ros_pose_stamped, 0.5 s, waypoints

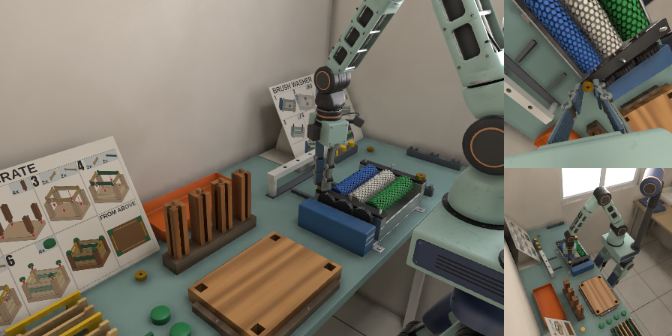R 428 -47 112, 1 0 -100, -91 41 -1, 25. Base. Camera -110 820 654, 61 -66 -45, -73 -68 0
pose: {position: {x: 0.4278, y: -0.0466, z: 0.1120}, orientation: {x: -0.544, y: 0.839, z: -0.004, w: 0.003}}
gripper: {position: 0.0255}
base: {forward: 0.0000, left: 0.0000, turn_left: 0.000}

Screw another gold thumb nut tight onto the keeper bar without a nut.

pose: {position: {x: 0.4270, y: -0.0468, z: 0.1120}, orientation: {x: -0.227, y: 0.974, z: -0.003, w: 0.002}}
gripper: {position: 0.0172}
